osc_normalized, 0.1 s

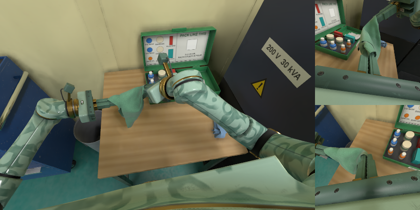R 454 -52 282, 65 40 -64, 52 -86 0, 2. L 450 88 233, 15 -97 -21, -99 -15 0, 2. Base. Head -11 56. Camera 105 -14 687, 55 -11 -83, -20 -98 0

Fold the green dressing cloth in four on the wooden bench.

[-0.002, 0.002, -0.003, 0.000, 0.000, 0.000, 0.74, 0.000, 0.000, 0.000, 0.000, 0.000, 0.000, 0.92, 0.000, 0.000, 0.000, 0.000, 0.000]
